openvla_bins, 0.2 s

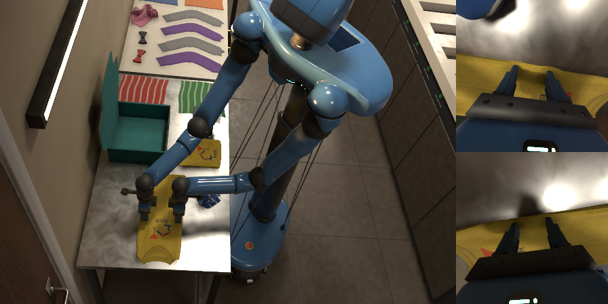R -355 261 1820, -14 61 78, -1 -79 61, 55. L -215 272 1836, -13 61 78, 0 79 -61, 55. Base. Camera 1653, 13 -60 -79

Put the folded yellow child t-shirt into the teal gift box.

128 128 128 129 129 127 140 128 128 128 128 128 128 141 128 128 128
